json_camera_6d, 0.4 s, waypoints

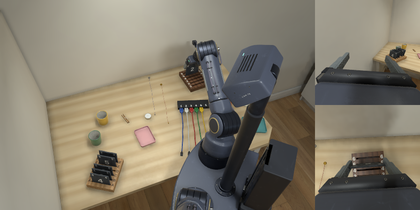R 224 -256 1808, -16 27 95, 92 -31 24, 94. L -135 545 904, -80 -40 44, 59 -51 62, 110. Base. Camera 1320, -1 -64 -76
{"right": {"position": [0.224, -0.256, 1.808], "rotation": [-0.358, -0.911, 0.203, 0.920, -0.307, 0.244], "gripper": 0.094}, "left": {"position": [-0.135, 0.545, 0.904], "rotation": [0.022, -0.764, -0.645, 0.594, -0.509, 0.623], "gripper": 0.110}, "base": [0.000, 0.000, 0.000]}

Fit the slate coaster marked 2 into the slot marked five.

{"right": {"position": [0.224, -0.250, 1.817], "rotation": [-0.358, -0.912, 0.202, 0.920, -0.307, 0.244], "gripper": 0.079}, "left": {"position": [-0.135, 0.545, 0.904], "rotation": [0.022, -0.764, -0.645, 0.594, -0.509, 0.623], "gripper": 0.110}, "base": [0.000, 0.000, 0.000]}
